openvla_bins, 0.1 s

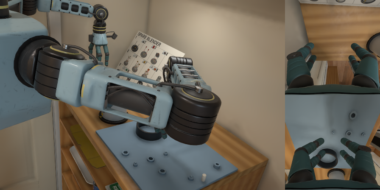R 84 117 864, -12 89 44, -79 18 -58, 39, tips 19 -28 131, 19 28 131, -19 28 131, -19 -28 131. L -212 -169 1243, -10 90 43, 52 42 -75, 91, tips 18 53 131, 19 -54 131, -19 -53 131, -19 53 131. Base. Camera 577, 10 -89 -44

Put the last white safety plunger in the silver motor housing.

140 138 119 128 133 130 91 128 128 128 128 128 128 128 128 128 128 128 128 128 128 128 128 128 128 208 128 128 128 128 128 128 128 128 128 128 128 128 128 128 128
